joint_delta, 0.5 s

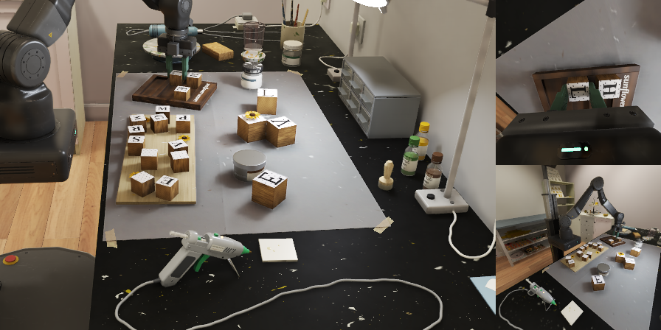R joints -51 52 79 0 49 163, 455 384 42, 0 0 -100, 93 -37 0, 37. Torso joints 416. Base. Camera 371 -1443 764, 15 86 -49, 99 -15 5

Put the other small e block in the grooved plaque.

R499501499499502501515 B500500500
